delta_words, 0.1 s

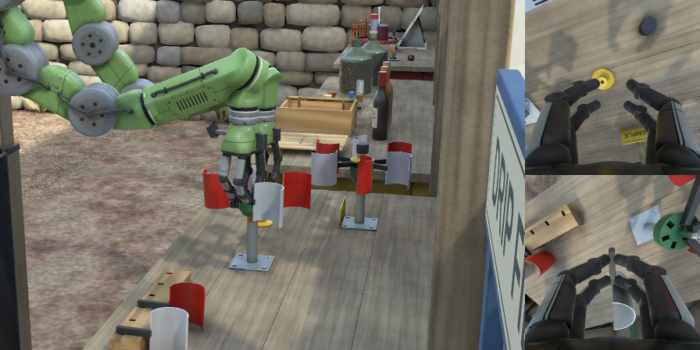R -35 524 1701, -1 100 -2, 56 2 83, 3, tips 18 -10 146, 18 9 146, -18 9 147, -18 -10 147. L 5 607 2115, 0 100 0, 49 0 87, 37, tips 19 27 147, 18 -26 147, -18 -26 147, -18 26 146. Base. Camera 718, 0 27 96, 100 -1 0

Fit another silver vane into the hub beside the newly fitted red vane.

R right 28 away 47 cw 4 tipright 1 close 3t500512495i500482491m500480490r500520491 L right 0 tipaway 0 open 1t500500500i500500500m500499500r500500500 B500500500
